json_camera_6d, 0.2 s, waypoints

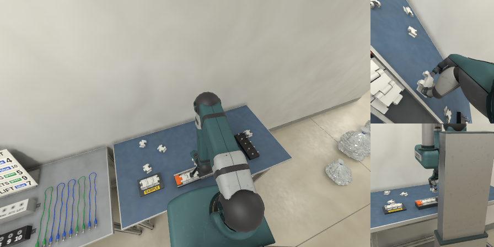R 74 242 1021, 17 49 85, -43 -74 51, 24, tips 15 20 124, 16 72 126, 7 45 64. Base. Camera 1924, 0 -61 -79
{"arm": {"position": [0.074, 0.242, 1.021], "rotation": [-0.887, 0.454, -0.088, -0.431, -0.743, 0.512], "gripper": 0.024, "thumb": [0.015, 0.020, 0.124], "index": [0.016, 0.072, 0.126], "middle": [0.007, 0.045, 0.064]}, "base": [0.000, 0.000, 0.000]}

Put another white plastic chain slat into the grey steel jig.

{"arm": {"position": [0.106, 0.284, 1.009], "rotation": [-0.916, 0.399, -0.038, -0.359, -0.776, 0.518], "gripper": 0.009, "thumb": [0.016, 0.029, 0.123], "index": [0.017, 0.062, 0.124], "middle": [0.007, 0.045, 0.064]}, "base": [0.000, 0.000, 0.000]}
